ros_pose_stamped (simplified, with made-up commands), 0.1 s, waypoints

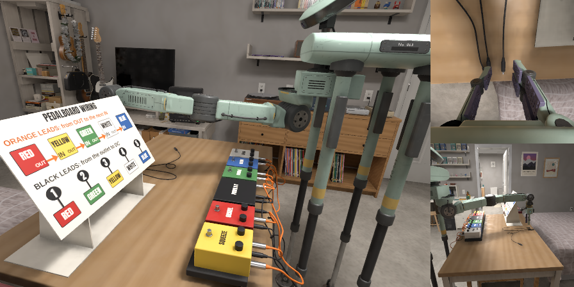R 902 185 829, 0 0 -100, 4 100 0, 40. Base. Camera 317 990 1216, 20 -92 -33, -97 -23 5
pose: {position: {x: 0.9024, y: 0.1849, z: 0.8294}, orientation: {x: 0.022, y: 1.000, z: 0.001, w: 0.001}}
gripper: {position: 0.0396}
base: {forward: 0.0000, left: 0.0000, turn_left: 0.000}

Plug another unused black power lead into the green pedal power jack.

pose: {position: {x: 0.9010, y: 0.1883, z: 0.7980}, orientation: {x: 0.022, y: 1.000, z: -0.001, w: 0.003}}
gripper: {position: 0.0240}
base: {forward: -0.0003, left: 0.0000, turn_left: 0.000}
